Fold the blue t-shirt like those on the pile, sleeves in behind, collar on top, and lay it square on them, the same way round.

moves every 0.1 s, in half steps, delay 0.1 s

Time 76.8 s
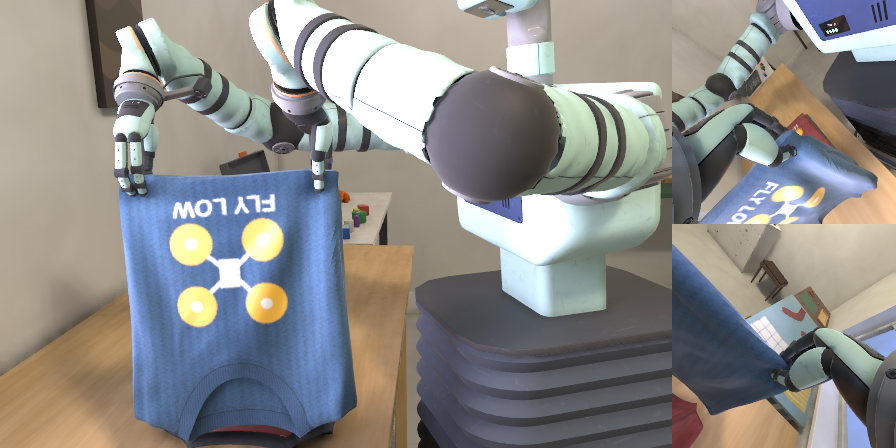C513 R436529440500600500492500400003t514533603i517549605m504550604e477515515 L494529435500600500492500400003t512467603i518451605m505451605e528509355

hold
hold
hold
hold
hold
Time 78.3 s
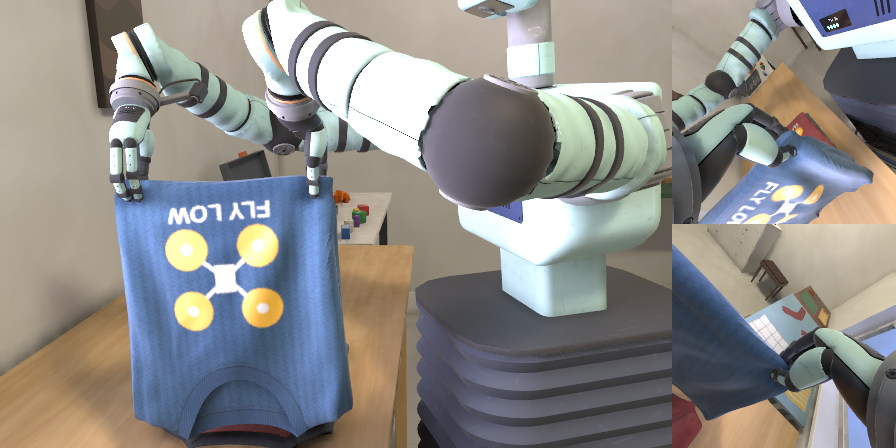C513 R434531440500600500492500400003t514533603i517549605m504550604e477516514 L492531435500600500492500400003t512467603i518451605m505451605e527510356

R488522504501502502500 L488520504
R493522505 L492524503
R498522504 L498524504500502500500
R501524504498500501500 L502524506
R501526509 L502526506
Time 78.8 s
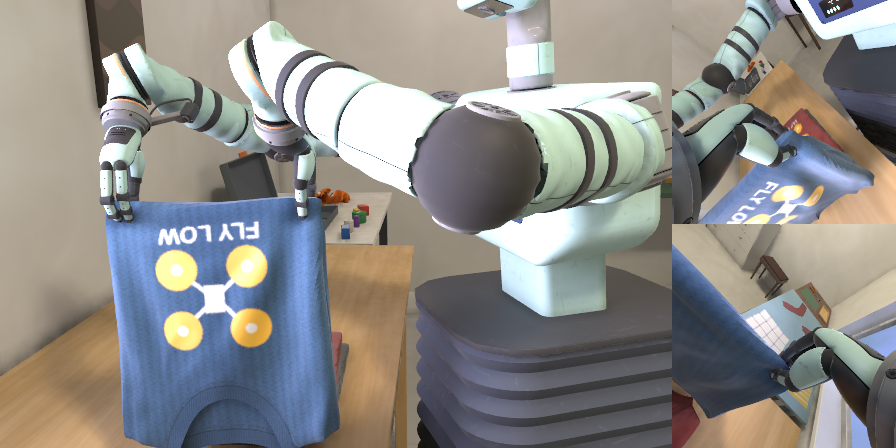C513 R430538440500600501492500400003t514533603i517549605m504550604e477519513 L488538435500600500491500400003t512467603i518451605m505451605e525515357

R502522510 L503524508
R505520511 L502520510
R505518511 L504516509
R503514508 L504512509
R503504505
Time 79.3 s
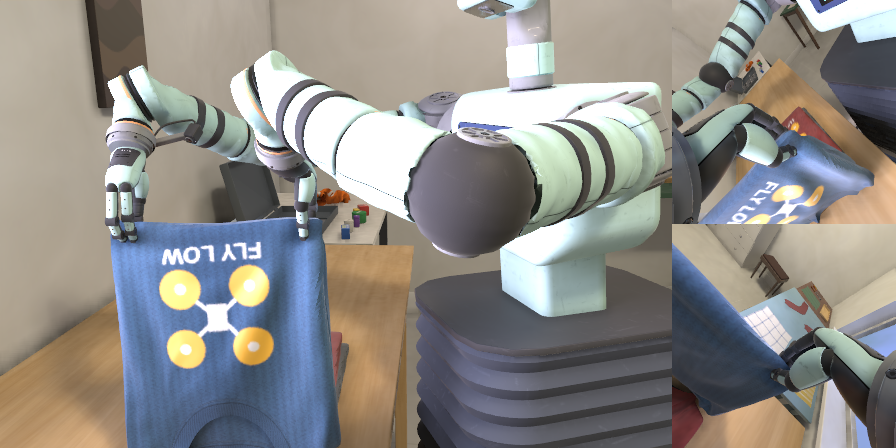C513 R430545442500600500491500400003t514533603i517549605m504550604e477525517 L489545437500600500491500400003t512467603i518451605m505451605e525519357

L504500502
hold
hold
hold
L501496502
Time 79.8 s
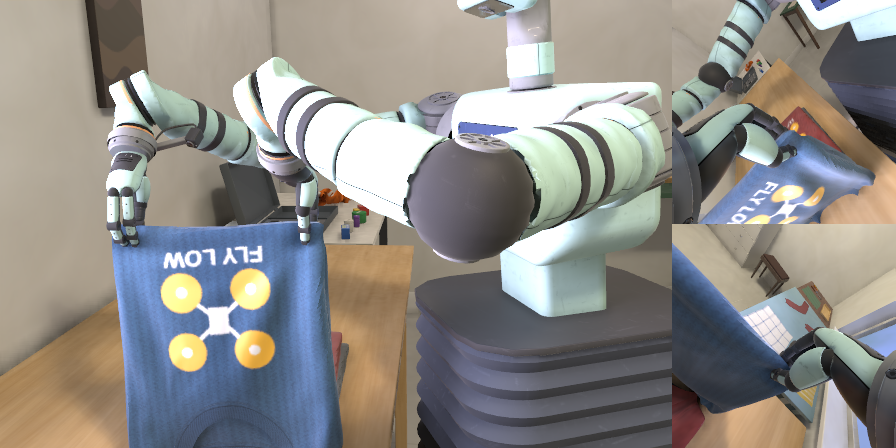C513 R430546443500600500492500400003t514533603i517549605m504550604e477525517 L489546438500600500491500400003t512467603i518451605m505451605e525520358

hold
hold
hold
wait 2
R503490501 L503490501
R503482501 L503482501
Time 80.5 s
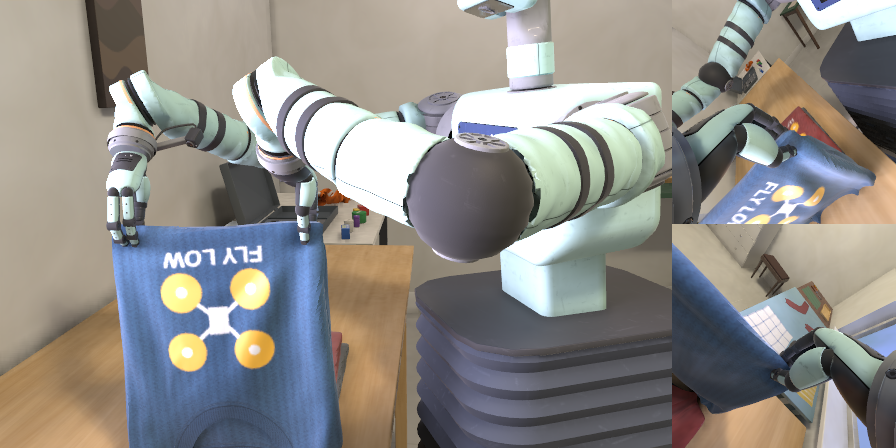C513 R430546443500600500492500400003t514533603i517549605m504550604e477525517 L489546438500600500491500400003t512467603i518451605m505451605e525520358

R502478499 L502478499
R502474496 L502476496
R503474493 L503476493
R504476492 L502476492
R502482489 L502480489
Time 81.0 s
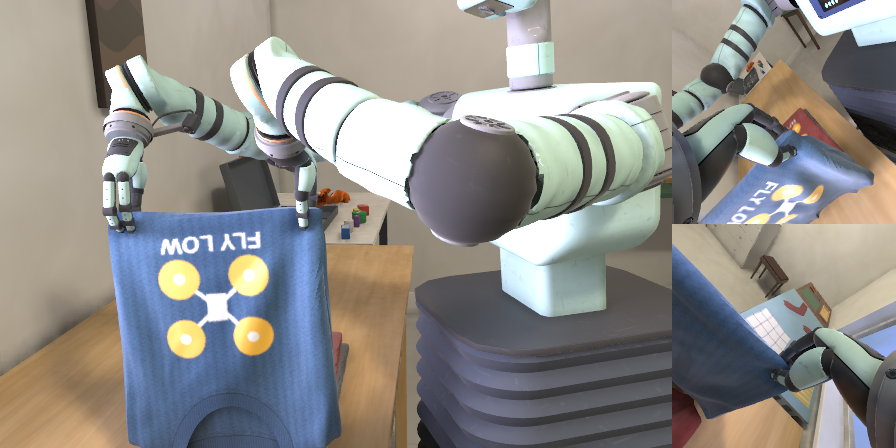C513 R430541441500600500492500400003t514533603i517549605m504550604e477522515 L489541436500600500491500400003t512467603i518451605m505451605e525517357

R501486487 L501486484
R501490480 L500492478
R501494473 L501494473
R501494477 L501496477
R504496485 L501498484
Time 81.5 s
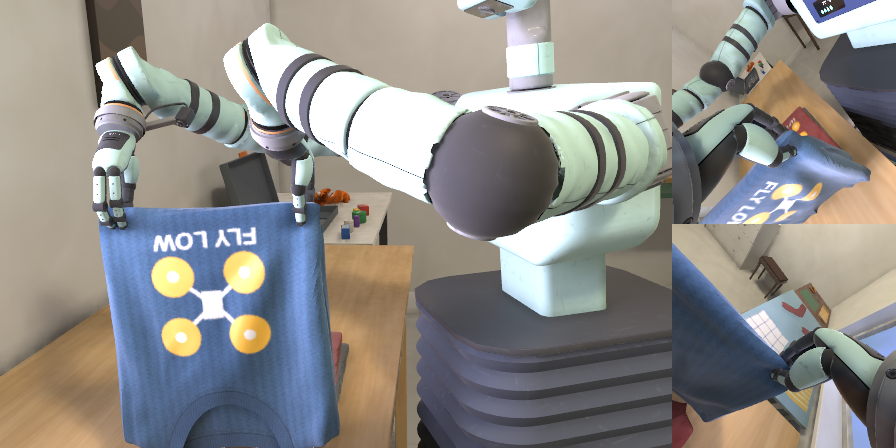C513 R430539435500600500492500400003t514533603i517549605m504550604e478518508 L488538430500600500491500400003t512467603i518451605m505451605e528515355

R503504493 L502504492
R502512499 L502512499
R502518503 L501518502
R502520503 L501520502
R504518502 L502518503
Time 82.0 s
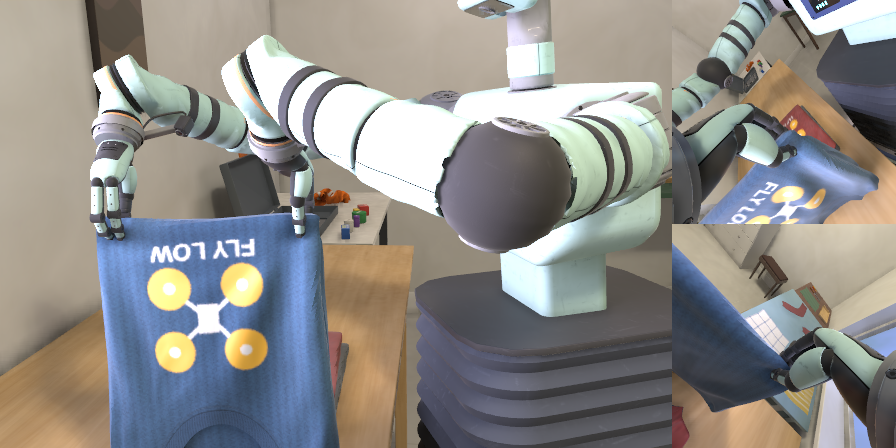C513 R429543433500600500491500400003t514533603i517549605m504550604e479519506 L488543428500600500491500400003t512467603i518451605m505451605e530518353

R504514502 L504514502
R502506503 L503506501
hold
hold
hold
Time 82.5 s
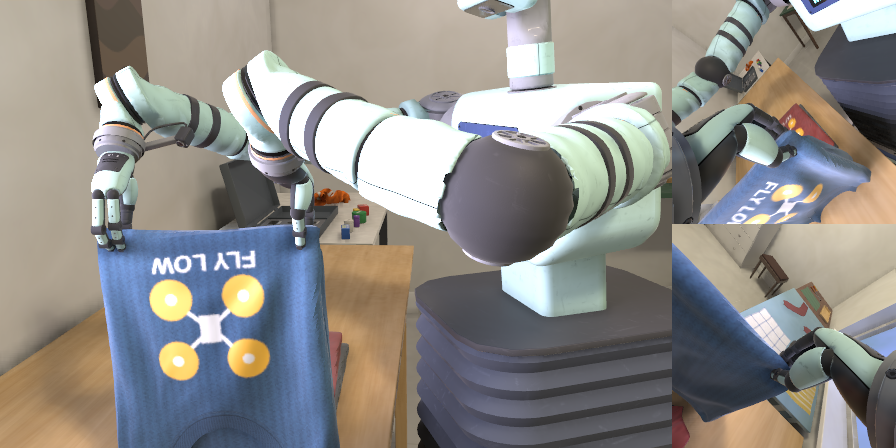C513 R429545433500600500492500400003t514533603i517549605m504550604e479521506 L488545428500600500491500400003t512467603i518451605m505451605e530519353

hold
hold
R504502502 L502504503
R504508502 L502508503
R502512503 L504510502
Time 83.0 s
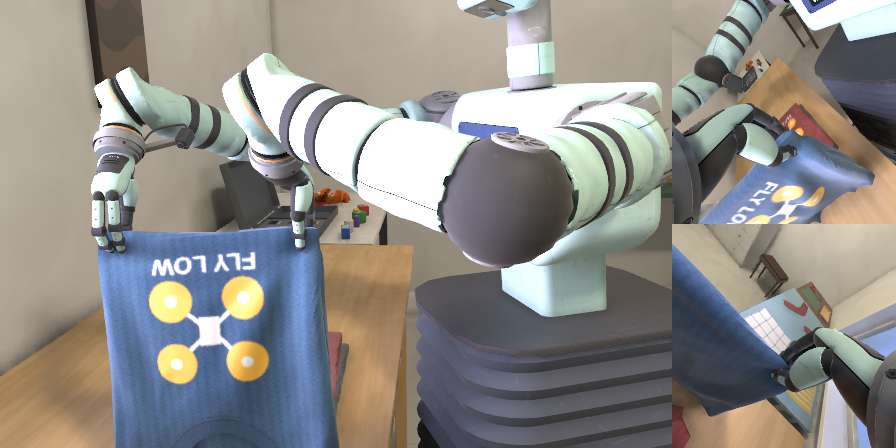C513 R429546433500600500491500400003t514533603i517549605m504550604e479521507 L488546428500600500491500400003t512467603i518451605m505451605e530520353

R502510503 L504510502
hold
L501498502
hold
hold
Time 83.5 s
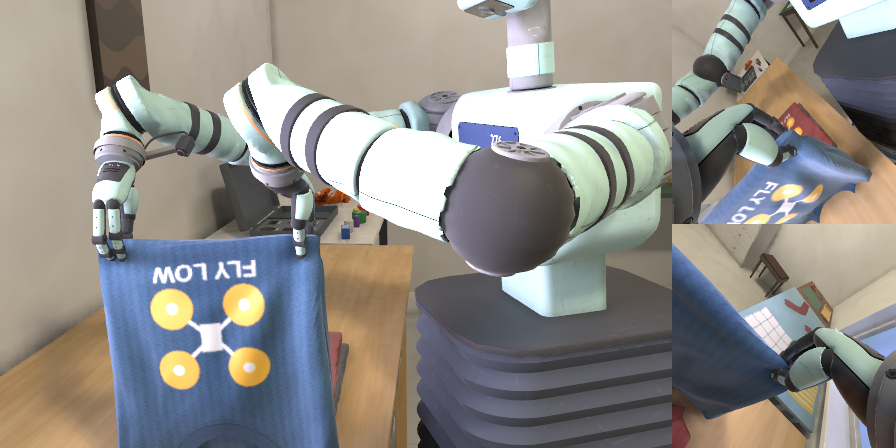C513 R429548433500600500492500400003t514533603i517549605m504550604e479523507 L488548428500600500491500400003t512467603i518451605m505451605e530521353

hold
B499498500
B496488500
B492473500
B488460500
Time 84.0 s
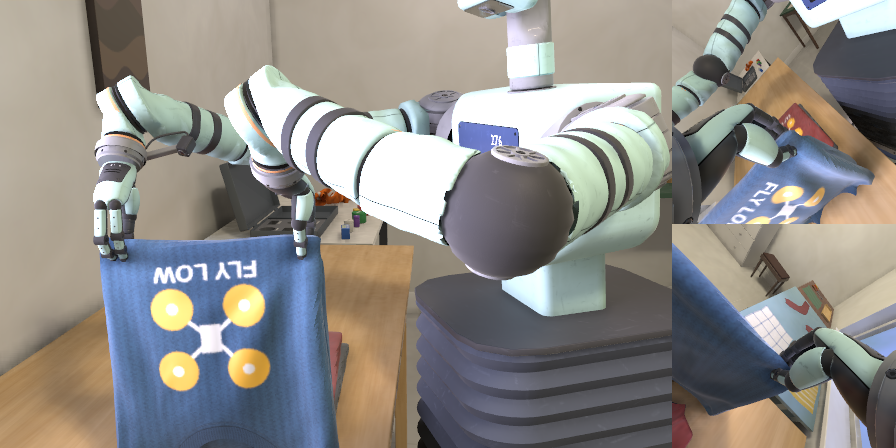C513 R430549435500600501492501400003t514533603i517549605m504550604e479523509 L488549430500600501491501400003t512467603i518451605m505451605e530521355

R504494524 B485454500
B485453500
B487459500
B491470500
B496486500
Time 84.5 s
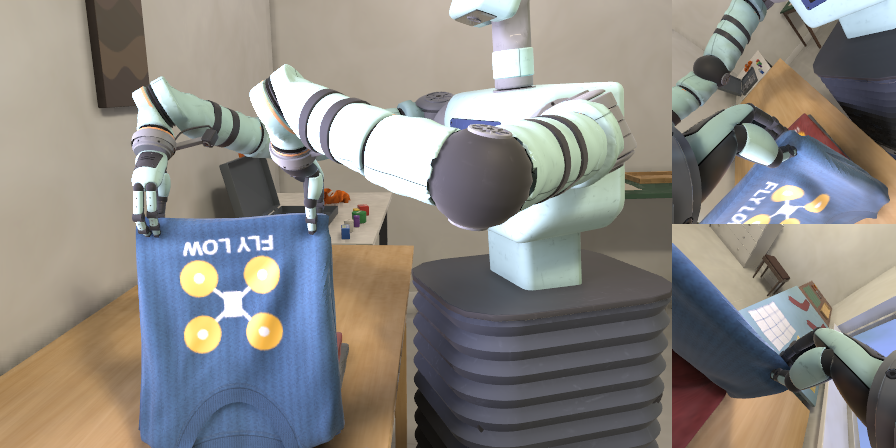C513 R432548465500600499491499400003t514533603i517549605m504550604e481523536 L490548460500600499491499400003t512467603i518451605m505451605e532521382

hold
hold
hold
hold
hold
